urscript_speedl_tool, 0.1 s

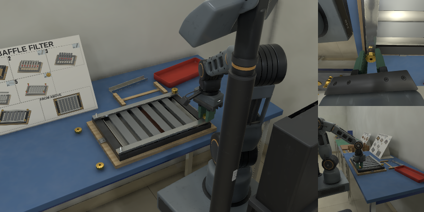R 179 714 1007, 0 100 0, -66 0 75, 23. Base. Camera 766, 1 56 83, 100 -1 0

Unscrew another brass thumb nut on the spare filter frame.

speedl(in_tool([0.003, -0.003, -0.001, 0.01, -0.03, -2.13]), a=5)
rq_move(255)
set_base([0.000, 0.000, 0.00])
